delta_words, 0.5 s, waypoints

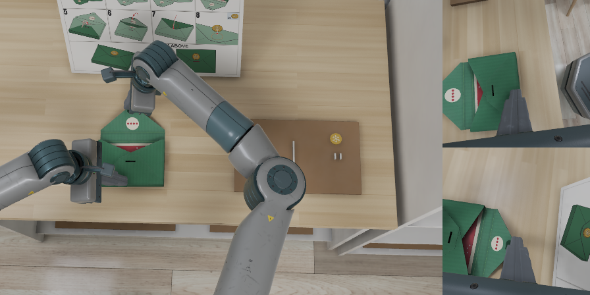R -213 1293 476, -34 94 1, 0 -1 100, 0. L -227 1299 291, 34 94 7, 3 6 -100, 0. Base. Camera 1335, 0 96 27, 100 0 0

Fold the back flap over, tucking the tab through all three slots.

R up 13 near 26 tipnear 1 open 1 L down 7 tipaway 0 B500500500
